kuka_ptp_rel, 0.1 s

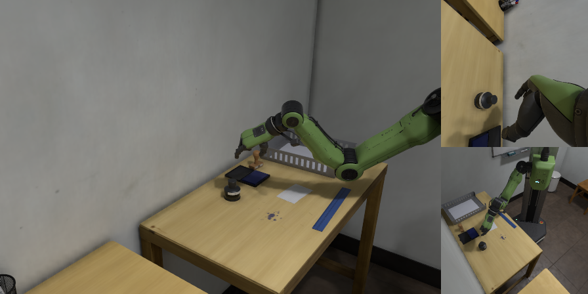R joints 37 24 102 -96 -22, 601 -385 172, 4 -56 -83, 100 7 0, 47, tips 15 4 124, 15 89 126, 6 44 74, -10 40 66. Torso joints 584. Camera 869 824 735, -13 -91 -40, -99 14 0

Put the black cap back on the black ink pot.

END
